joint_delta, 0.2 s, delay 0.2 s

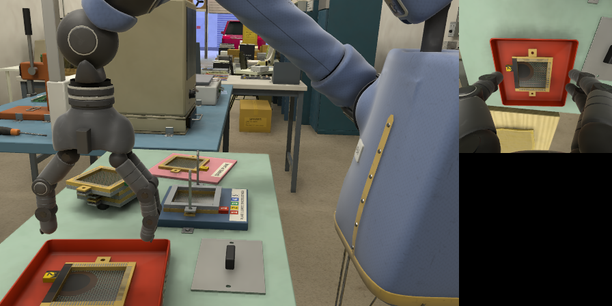R joints 127 -6 -106 91 -69 36 7, 642 279 99, 1 0 -100, -100 -1 -1, 127, tips 0 -75 177, 15 74 178, -15 74 178. Torso joints 463. Base. Camera 454 829 379, -1 -96 -29, -100 0 3

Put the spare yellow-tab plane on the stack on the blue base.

R559600486598514537527501t500500500i500500500m500500500 B500500500
